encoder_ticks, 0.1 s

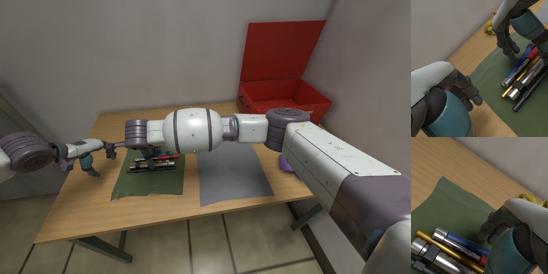R joints 94 18 -88 101 37 -89 90, 691 120 851, -8 1 -100, 99 -11 -8, 83, tips 22 7 154, 30 109 155, 6 111 154. L joints 94 73 -87 116 60 -41 27, 663 309 884, 3 -2 -100, -89 45 -4, 67, tips 21 -14 153, 30 -102 155, 6 -102 155. Torso joints 460. Base. Head -12 45. Camera 206 -17 1421, 69 -15 -71, -21 -98 0
3122,2252,1045,3197,2471,1037,3067,83,22,7,154,30,109,155,6,111,154,3122,2879,1059,3368,2733,1581,2350,67,21,-14,153,30,-102,155,6,-102,155,460,0,0,2048,1910,2560

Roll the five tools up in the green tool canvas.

3121,2248,1047,3194,2476,1036,3066,77,22,12,154,30,105,155,6,108,154,3121,2879,1059,3368,2733,1581,2351,68,21,-15,153,30,-102,155,6,-102,155,460,0,0,2048,1910,2560
